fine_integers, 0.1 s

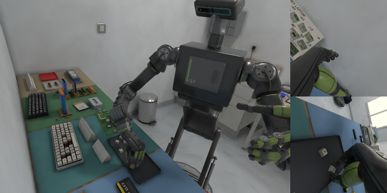R 446 -127 27, 41 11 -91, -21 98 2, 10, tips 15 29 125, 15 64 126, 6 43 74, -10 40 66, -22 39 60. L 524 201 433, 33 -93 -17, -92 -35 14, 96, tips 15 12 123, 21 -106 124, 4 -106 125, -13 -107 122, -28 -104 102. Base. Camera 895 165 633, -77 -45 -46, -54 84 8
44595,-12746,2734,-2732,26956,910,983,1513,2868,12474,1505,6392,12592,647,4310,7380,-1017,3976,6624,-2163,3899,5954,52396,20072,43320,16534,-9942,12521,9600,1504,1198,12309,2111,-10564,12424,395,-10618,12530,-1256,-10691,12154,-2815,-10437,10222,0,0,0

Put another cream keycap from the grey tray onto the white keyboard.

44584,-12815,1889,-2634,26966,882,255,1513,3358,12474,1604,5705,12595,642,4312,7393,-1019,3982,6640,-2087,3946,5909,52397,20063,43313,16523,-9938,12530,9600,1503,1195,12310,2112,-10562,12425,395,-10616,12531,-1257,-10692,12153,-2816,-10436,10223,2,1,0
